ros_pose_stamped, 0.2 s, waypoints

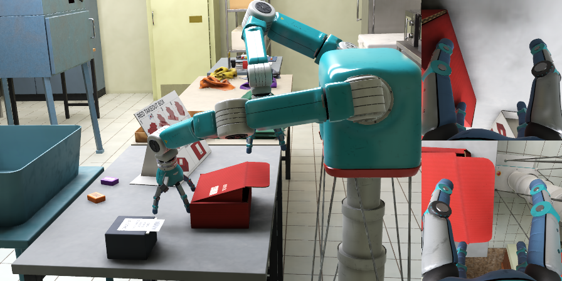R 292 -45 213, -6 -1 -100, -76 65 4, 126, tips 0 -73 123, 73 0 124, 0 72 124, -72 0 123. L 570 46 62, -4 -26 -96, 68 70 -22, 126, tips 0 72 123, 73 0 123, 0 -74 122, -73 0 123. Base. Camera 198 1634 714, 15 -95 -28, -99 -14 -4
right_pose: {position: {x: 0.2921, y: -0.0451, z: 0.2133}, orientation: {x: 0.417, y: -0.908, z: -0.007, w: 0.032}}
right_gripper: {position: 0.1261}
right_thumb: {thumb_x: 0.0000, thumb_y: -0.0732, thumb_z: 0.1231}
right_index: {index_x: 0.0728, index_y: 0.0000, index_z: 0.1236}
right_middle: {middle_x: 0.0000, middle_y: 0.0725, middle_z: 0.1237}
right_ring: {ring_x: -0.0725, ring_y: 0.0000, ring_z: 0.1234}
left_pose: {position: {x: 0.5698, y: 0.0460, z: 0.0615}, orientation: {x: 0.367, y: 0.921, z: -0.130, w: 0.030}}
left_gripper: {position: 0.1261}
left_thumb: {thumb_x: 0.0000, thumb_y: 0.0724, thumb_z: 0.1235}
left_index: {index_x: 0.0730, index_y: 0.0000, index_z: 0.1232}
left_middle: {middle_x: 0.0000, middle_y: -0.0741, middle_z: 0.1222}
left_ring: {ring_x: -0.0731, ring_y: 0.0000, ring_z: 0.1229}
base: {forward: 0.0000, left: 0.0000, turn_left: 0.000}

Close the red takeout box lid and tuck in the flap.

right_pose: {position: {x: 0.2474, y: -0.0489, z: 0.2307}, orientation: {x: 0.415, y: -0.906, z: -0.024, w: 0.076}}
right_thumb: {thumb_x: 0.0000, thumb_y: -0.0735, thumb_z: 0.1230}
right_index: {index_x: 0.0727, index_y: 0.0000, index_z: 0.1237}
right_middle: {middle_x: 0.0000, middle_y: 0.0727, middle_z: 0.1235}
right_ring: {ring_x: -0.0724, ring_y: 0.0000, ring_z: 0.1235}
left_pose: {position: {x: 0.5694, y: 0.0461, z: 0.0618}, orientation: {x: 0.368, y: 0.920, z: -0.130, w: 0.030}}
left_thumb: {thumb_x: 0.0000, thumb_y: 0.0727, thumb_z: 0.1228}
left_index: {index_x: 0.0730, index_y: 0.0000, index_z: 0.1236}
left_middle: {middle_x: 0.0000, middle_y: -0.0772, middle_z: 0.1204}
left_ring: {ring_x: -0.0732, ring_y: 0.0000, ring_z: 0.1229}
